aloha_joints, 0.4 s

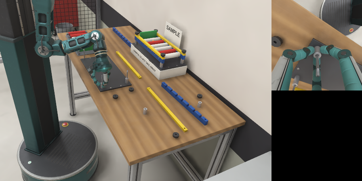R joints -24 -14 125 -36 -92 -122, 321 37 31, 0 0 -100, -75 67 0, 16, tips 0 -15 152, 15 9 152, -15 8 152. Torso joints 710. Base. Camera 829 -926 756, -26 78 -57, 93 36 7
[-0.418, -0.247, 2.186, -0.625, -1.602, -2.126, 0.11, 0.000, -0.015, 0.152, 0.015, 0.009, 0.152, -0.015, 0.008, 0.152, 0.710, 0.000, 0.000, 0.000]

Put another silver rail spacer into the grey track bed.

[-0.407, -0.202, 2.289, -0.629, -1.716, -2.222, 0.24, 0.000, -0.025, 0.152, 0.023, 0.013, 0.152, -0.022, 0.013, 0.152, 0.710, 0.000, 0.000, 0.000]
